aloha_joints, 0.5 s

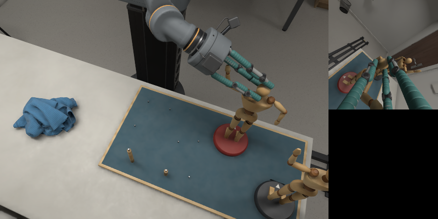R joints 69 -124 56 80 105 40 -57, 372 486 366, 1 91 -42, 0 42 91, 35. Torso joints 867. Base. Camera 800 379 891, -46 -17 -87, -36 93 1
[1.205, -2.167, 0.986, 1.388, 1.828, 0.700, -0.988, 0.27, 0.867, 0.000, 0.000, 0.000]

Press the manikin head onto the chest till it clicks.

[1.213, -2.173, 0.984, 1.395, 1.828, 0.699, -0.990, 0.00, 0.867, 0.000, 0.000, 0.000]
